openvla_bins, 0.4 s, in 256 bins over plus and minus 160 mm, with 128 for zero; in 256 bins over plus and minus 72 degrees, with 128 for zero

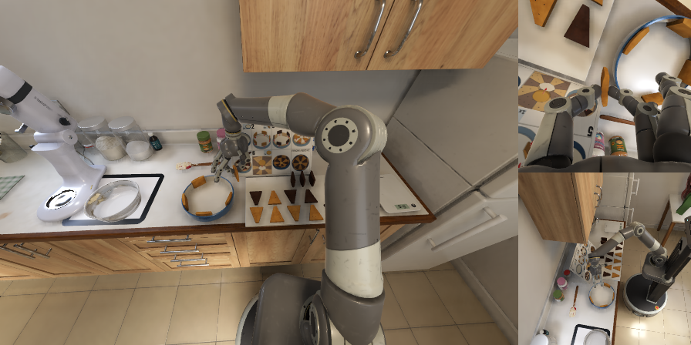R -105 -18 782, -5 70 72, -92 25 -31, 8, tips 0 -17 176, 30 94 176, 0 15 178, -30 95 176. Base. Head 11 47. Camera 695, 0 -68 -73

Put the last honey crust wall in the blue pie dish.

78 131 140 129 94 90 0 128 128 128 128 128 128 128 128 128 128 128 128 128 128 128 128 128
